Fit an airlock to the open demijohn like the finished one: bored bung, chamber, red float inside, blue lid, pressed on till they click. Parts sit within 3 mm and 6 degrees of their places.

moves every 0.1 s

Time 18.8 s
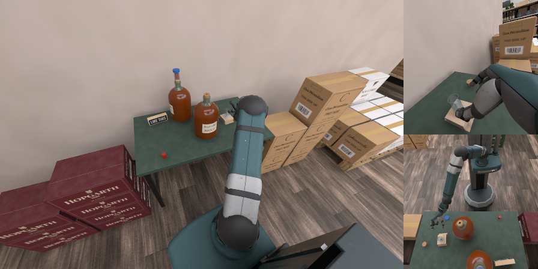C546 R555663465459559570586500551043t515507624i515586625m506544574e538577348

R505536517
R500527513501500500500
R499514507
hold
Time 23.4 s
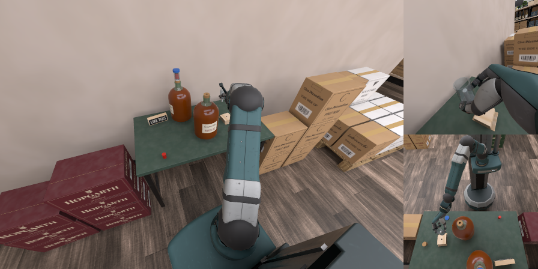C546 R532632467451557566580500560019t515523624i516569625m507545563e529563339

R474455480499496500500
R474456480499496500500
R473457479500496500500
R472457478500496500500
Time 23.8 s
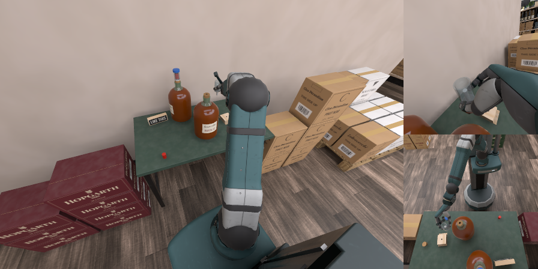C546 R522613458448557563577499564019t515523624i516569625m507545563e525551327

R472458478500496500500
R471459478499495500500
R471467478499495500500
R472479479500495500500
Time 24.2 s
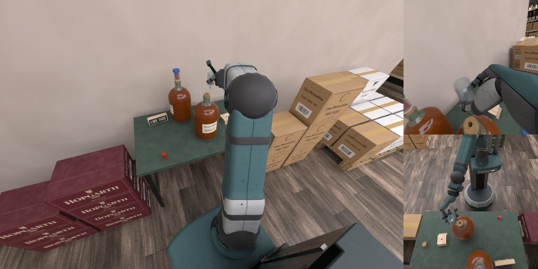C546 R510598449444557560573500569019t515523624i516569625m507545563e522543314

R480498486
R490514493
R496514498
R498505500
